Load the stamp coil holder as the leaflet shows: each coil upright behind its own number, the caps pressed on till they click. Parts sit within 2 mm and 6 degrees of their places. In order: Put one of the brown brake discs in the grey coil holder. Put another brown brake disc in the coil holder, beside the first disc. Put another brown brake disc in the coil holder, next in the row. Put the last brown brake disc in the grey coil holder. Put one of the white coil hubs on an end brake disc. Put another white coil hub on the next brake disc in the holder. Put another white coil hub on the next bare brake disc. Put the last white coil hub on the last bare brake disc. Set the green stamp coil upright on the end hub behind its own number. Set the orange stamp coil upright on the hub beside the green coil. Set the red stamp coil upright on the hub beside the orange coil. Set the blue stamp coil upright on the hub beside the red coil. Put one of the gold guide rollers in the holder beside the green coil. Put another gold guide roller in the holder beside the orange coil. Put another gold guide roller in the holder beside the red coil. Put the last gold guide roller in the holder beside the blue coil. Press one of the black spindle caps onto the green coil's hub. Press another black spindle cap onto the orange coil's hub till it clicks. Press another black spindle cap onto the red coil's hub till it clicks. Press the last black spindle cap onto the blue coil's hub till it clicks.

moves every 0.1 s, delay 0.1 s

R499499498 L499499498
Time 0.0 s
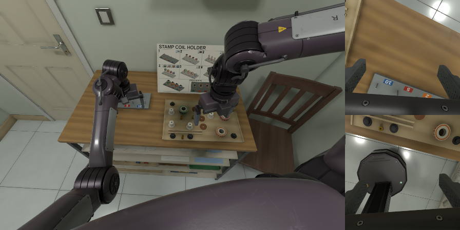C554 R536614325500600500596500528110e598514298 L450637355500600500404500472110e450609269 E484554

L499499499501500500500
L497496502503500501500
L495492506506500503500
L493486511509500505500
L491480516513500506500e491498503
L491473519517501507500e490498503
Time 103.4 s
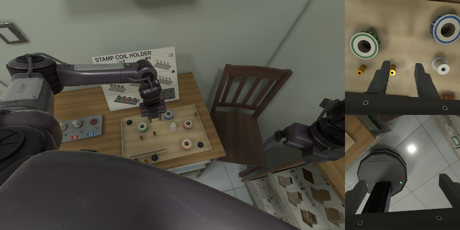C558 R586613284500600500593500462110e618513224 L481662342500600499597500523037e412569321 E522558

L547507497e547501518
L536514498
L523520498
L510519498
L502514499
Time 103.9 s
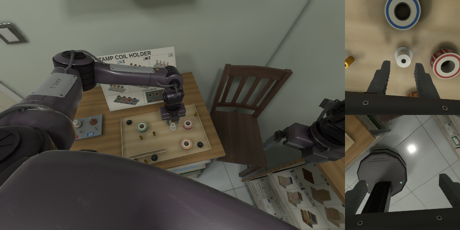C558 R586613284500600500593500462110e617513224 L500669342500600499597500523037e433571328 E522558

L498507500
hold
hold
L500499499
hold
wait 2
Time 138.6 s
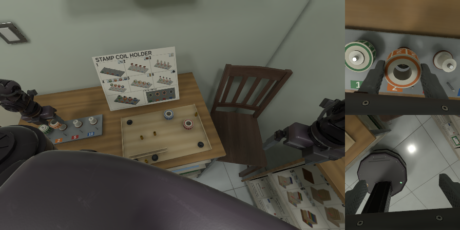C558 R586613284500600500593500462110e619513224 L351666340497599510597500523052e377551278 E522558

hold
hold
L501500499
L501502500
L501504499
L501504499
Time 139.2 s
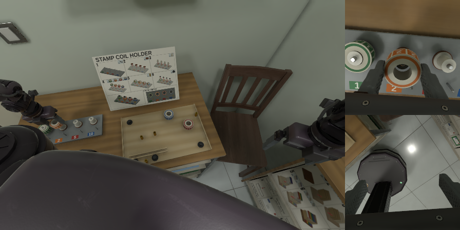C558 R586613285500600500593500462110e619513224 L352667340498599511597500522052e377551278 E522558

L501503499
L501502499
L500501499
L500501499
L500501500499500500500
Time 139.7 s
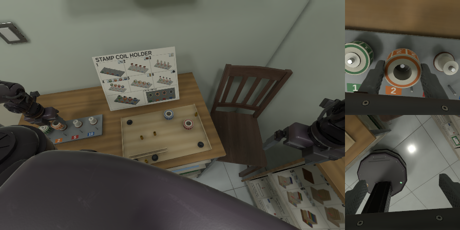C558 R586613284500600500593500462110e619513224 L352669340498599510597500523052e378552280 E522558

L501500500497500499500
L501501499496500499500
L501502499495500499500
L500503499495500499500
L500503498495500499500
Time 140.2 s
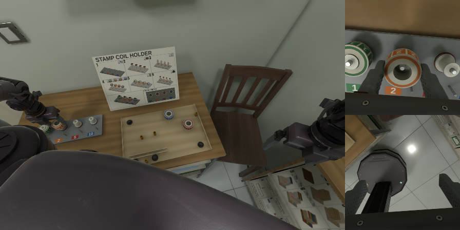C558 R586613285500600500593500462110e619513224 L352671341499600504597500523052e380553285 E522558

L500503498
L501504499499500500500
L501504499
L501504499
L500504498
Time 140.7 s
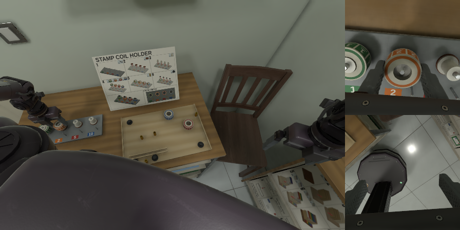C558 R586613284500600500593500462110e619513224 L352674341500600500597500523052e382555290 E522558

L500505499
L501503499
hold
hold
hold
L501499499500500500505
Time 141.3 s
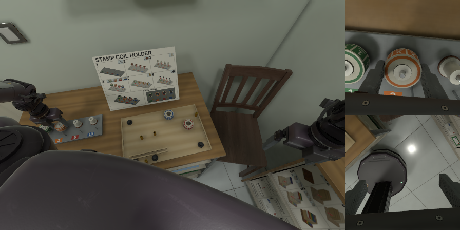C558 R586613284500600500593500462110e619513224 L352676341500600500597500523052e383556291 E522558

hold
L500499499500500500509
hold
L501499498500500500510
L501499498500500500503
hold
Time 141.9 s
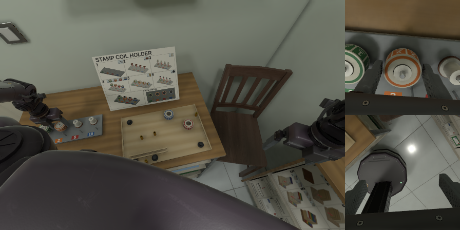C558 R586613284500600500593500462110e619513224 L352676341500600499597500523062e383556291 E522558

hold
hold
L501498499500500500510
L501498499500500500509
hold
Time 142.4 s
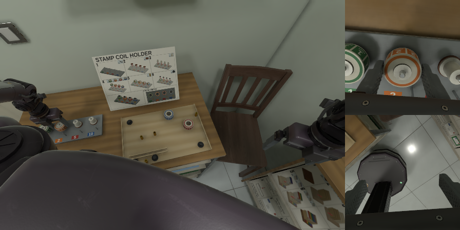C558 R586613284500600500593500462110e619513224 L352676341500600499597500523056e383556291 E522558

L500499499
hold
hold
hold
hold
L501487499
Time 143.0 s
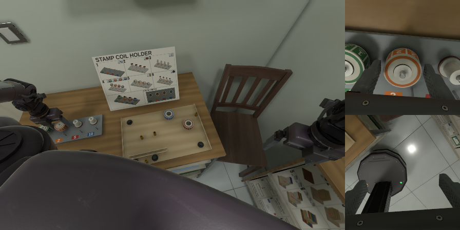C558 R586613284500600500593500462110e619513224 L352676341500600499597500523065e383556292 E522558

L502475499
L507470498
L515473498
L529480500
L543488501500500500500
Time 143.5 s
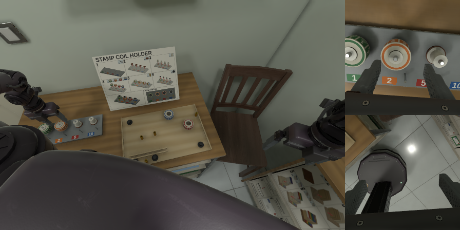C558 R586613284500600500593500462110e619513224 L356664341500600500597500523065e379552284 E522558

L551494501
L553498500
L553499500
L553499500
L554499501
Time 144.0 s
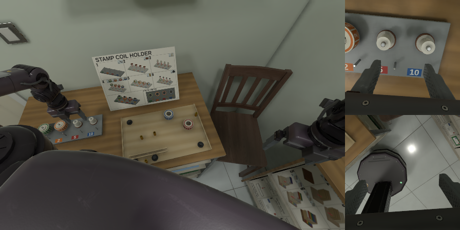C558 R586613284500600500593500462110e618513224 L384662342500600500597500523065e378551280 E522558

L554499500
L554499500
L553499500
L554499501
L554499501
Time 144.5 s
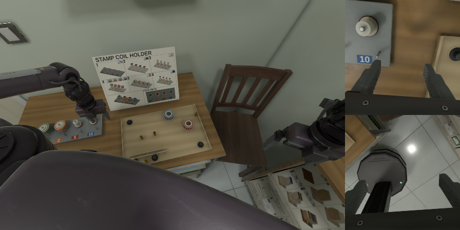C558 R586613284500600500593500462110e618513224 L413662343500600500597500523065e380553287 E522558

L553499500
L553500500e519504533
L553499500
L553498502
L553500499
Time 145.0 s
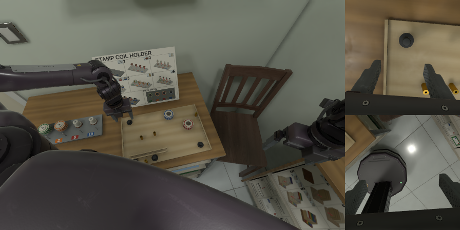C558 R586613284500600500593500462110e618513224 L442662344500600500597500523065e389555303 E522558

L554499500
L553499500
L553499500e540505530
L553499501e543505528
L553499501e546505525
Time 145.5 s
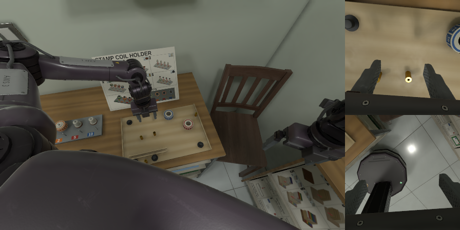C558 R586613284500600500593500462110e618513224 L472662344500600499597500523065e407559320 E522558

L553499501
L553498501
L552499500
L552500500
L551503500
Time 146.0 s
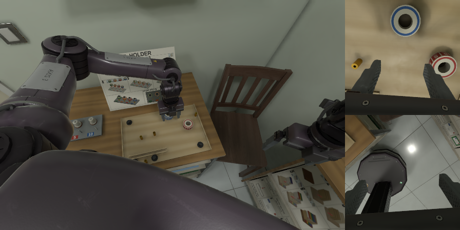C558 R586613284500600500593500462110e618513224 L501662345500600499597500523065e432563330 E522558

L549506500
L538514500
L524520500
L511519500
L502514500
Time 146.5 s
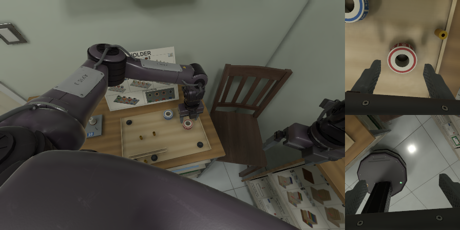C558 R586613284500600500593500462110e617513224 L521669345500600499597501523065e455568331 E522558

L498507500
hold
hold
L499500499
hold
hold
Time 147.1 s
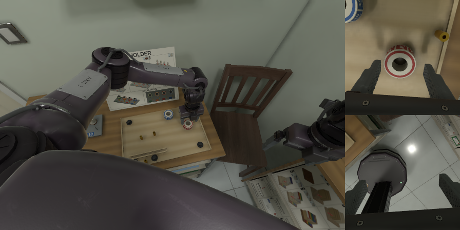C558 R586613284500600500593500462110e618513224 L522672346500600499597500523065e457570330 E522558

hold
hold
hold
L497499500
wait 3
L498504497
